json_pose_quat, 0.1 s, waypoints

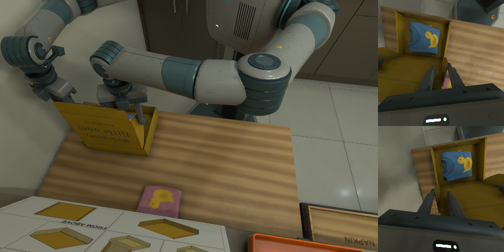R 733 -233 222, 0 0 -100, -24 97 0, 40. L 623 -50 222, 1 0 -100, -75 66 0, 40. Base. Camera 814 342 835, -41 -33 -85, -63 77 1
{"right": {"position": [0.733, -0.233, 0.222], "rotation": [0.000, 0.120, -0.993, -0.001], "gripper": 0.040}, "left": {"position": [0.623, -0.050, 0.222], "rotation": [0.003, -0.411, 0.911, -0.001], "gripper": 0.040}, "base": [0.000, 0.000, 0.000]}

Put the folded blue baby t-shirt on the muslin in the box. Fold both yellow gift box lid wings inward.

{"right": {"position": [0.734, -0.238, 0.223], "rotation": [0.001, 0.191, -0.982, -0.002]}, "left": {"position": [0.620, -0.046, 0.222], "rotation": [0.002, -0.345, 0.939, -0.001]}, "base": [0.000, 0.000, 0.001]}
